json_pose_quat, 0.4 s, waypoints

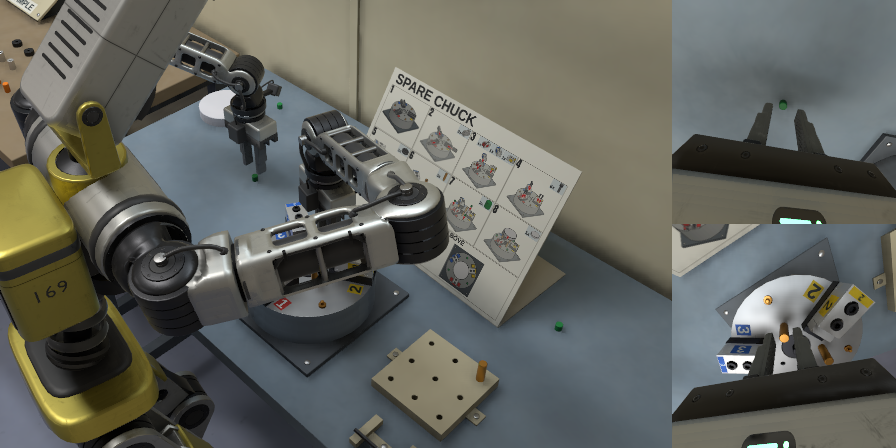R 385 -53 127, 0 -1 -100, -10 -100 1, 26. L 426 281 46, 0 0 -100, 17 -99 0, 32. Base. Camera -145 -853 1032, 41 61 -68, 82 -57 -1
{"right": {"position": [0.385, -0.053, 0.127], "rotation": [0.004, 0.999, -0.049, 0.001], "gripper": 0.026}, "left": {"position": [0.426, 0.281, 0.046], "rotation": [0.002, 0.996, 0.084, 0.000], "gripper": 0.032}, "base": [0.000, 0.000, 0.000]}

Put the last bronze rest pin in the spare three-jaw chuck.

{"right": {"position": [0.394, -0.094, 0.164], "rotation": [0.002, 0.997, -0.080, -0.003]}}
